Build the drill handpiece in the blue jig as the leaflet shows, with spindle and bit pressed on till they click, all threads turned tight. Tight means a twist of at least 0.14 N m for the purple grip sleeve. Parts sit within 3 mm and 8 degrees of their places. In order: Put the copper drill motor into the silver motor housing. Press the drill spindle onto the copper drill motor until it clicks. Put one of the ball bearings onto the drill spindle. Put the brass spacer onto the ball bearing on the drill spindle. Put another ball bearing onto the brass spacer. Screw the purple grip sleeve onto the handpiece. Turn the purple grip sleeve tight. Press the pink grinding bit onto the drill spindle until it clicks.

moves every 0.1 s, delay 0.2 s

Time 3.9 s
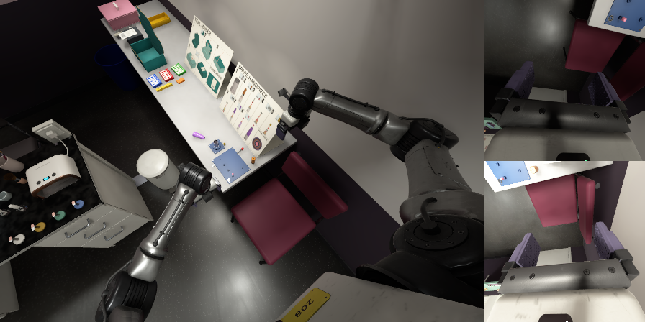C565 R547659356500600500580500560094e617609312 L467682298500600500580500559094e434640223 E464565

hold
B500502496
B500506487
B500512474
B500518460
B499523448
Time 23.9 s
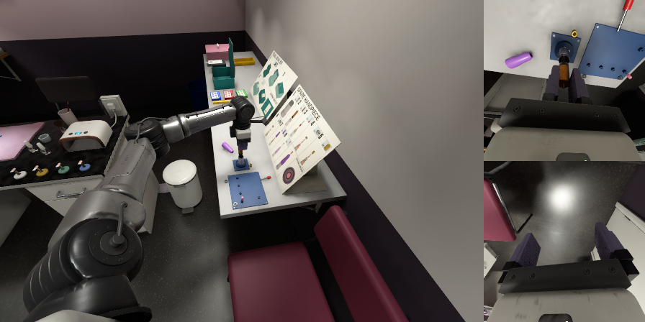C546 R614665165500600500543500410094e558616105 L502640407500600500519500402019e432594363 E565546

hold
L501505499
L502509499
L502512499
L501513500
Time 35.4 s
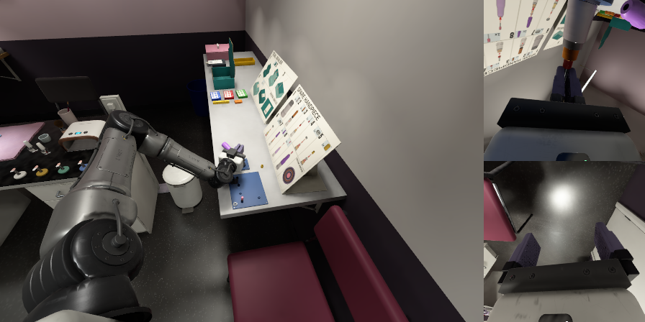C546 R614665165500600500543500410094e558616105 L501641407541504591409500541005e419586361 E565546

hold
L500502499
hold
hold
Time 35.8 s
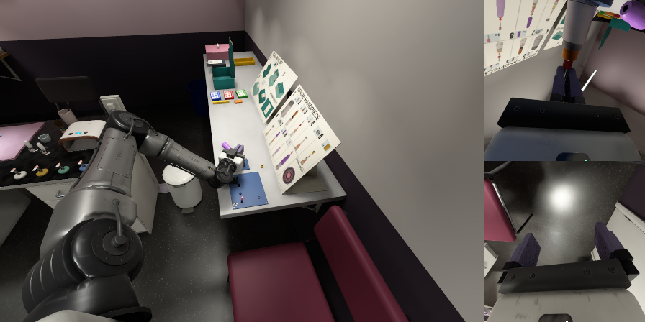C546 R614665165500600500543500410094e558616105 L501641407541504591409500541005e419587361 E565546

hold
L499502500500500500525
hold
hold
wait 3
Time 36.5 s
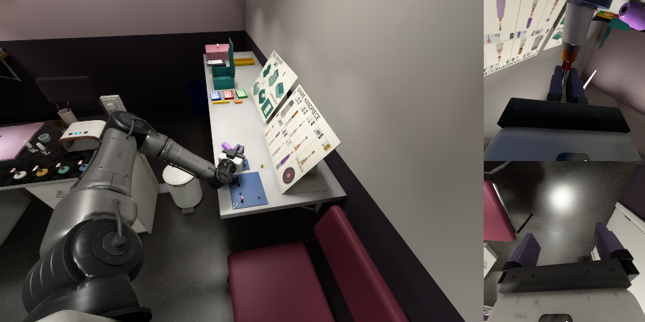C546 R614665165500600500543500410094e558616105 L500642407541504591409500541020e419587361 E565546

hold
hold
L499499496
L495496489499500500500
L492494481494497495500
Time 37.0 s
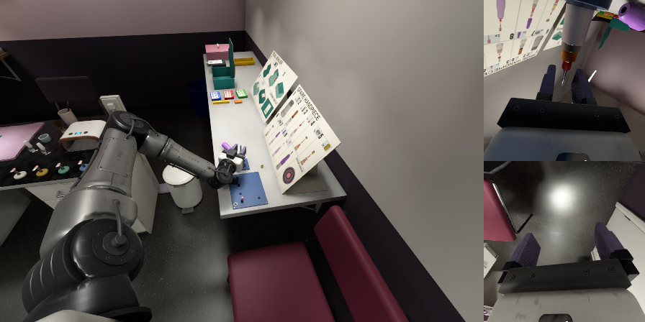C546 R614665165500600500543500410094e558616105 L500641407541504591409500541030e419587361 E565546

L491492477484491488500
L493493475475486480500
L495495475470481475500
L496500474467478473500
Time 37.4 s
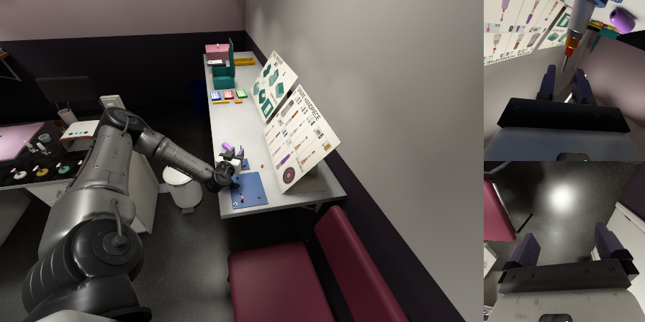C546 R613665164500600500543500410094e558616105 L497639399535514593407516533030e417584361 E565546

L497503473466476473500
L498505472467474473500
L499506471467472474500
L500507470467470476500
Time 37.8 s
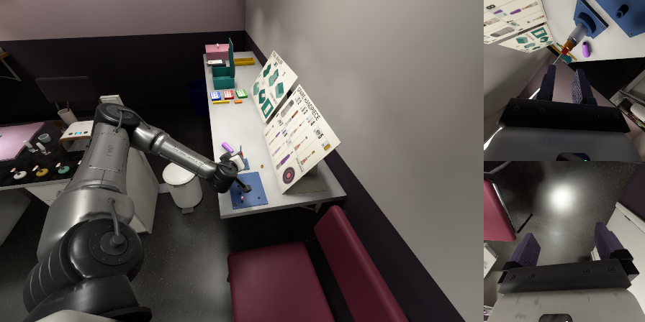C546 R614665165500600500543500410094e558616105 L496640387516550585421558481030e416580361 E565546

L501508470467468478500
L501509469468467480500
L501510468467465482500
L502511467467464485500
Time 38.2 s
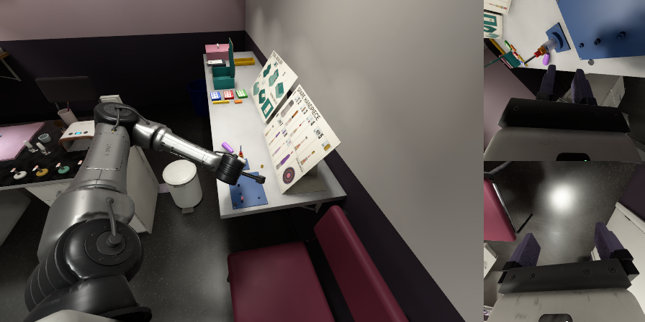C546 R614665165500600500543500410094e558616105 L496643374504580560462556427030e417580361 E565546

L502511467467463489500
L503513469469465492500
L503514471473469495500
L502517476480478498500
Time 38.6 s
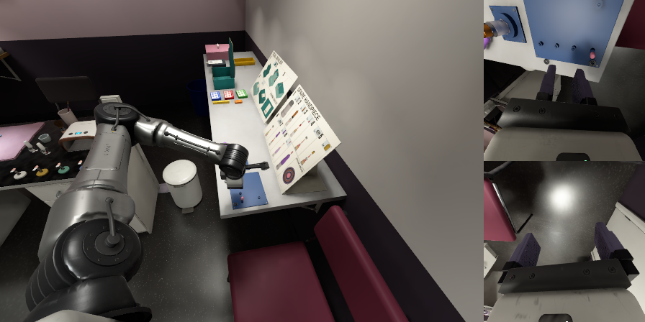C546 R614665165500600500543500410094e558616105 L496647361500598519513519403030e418580361 E565546

L501519482488488499500
L501519490
L500515496499499500500
L500509499
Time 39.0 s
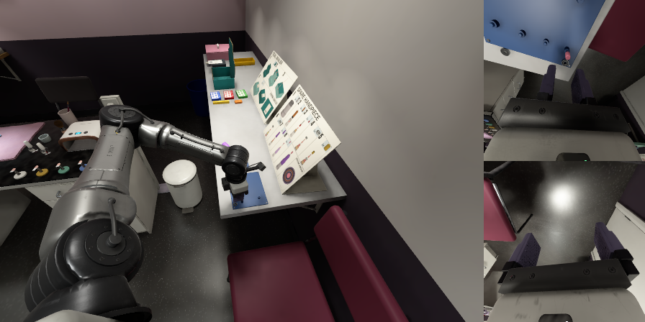C546 R614665165500600500543500410094e558616105 L497655353500600500534500406030e420583362 E565546

hold
hold
hold
L501508502
L501516503
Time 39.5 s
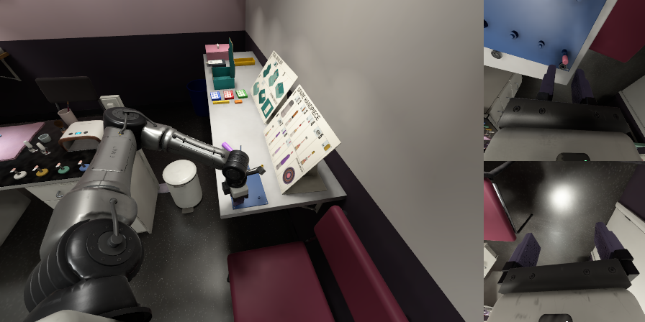C546 R614665165500600500543500410094e558616105 L497657353500600500534500406030e420584362 E565546

L501521501e507505502
L501519500e506503502
L501514501e505504501
L499510500e501504500
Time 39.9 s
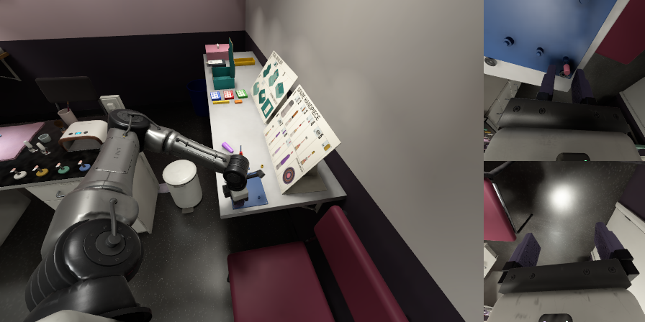C546 R614665164500600500543500410094e558616105 L498664354500600500534500406030e423586362 E565546

L499505500e501502500
L500502500e500501500
hold
hold
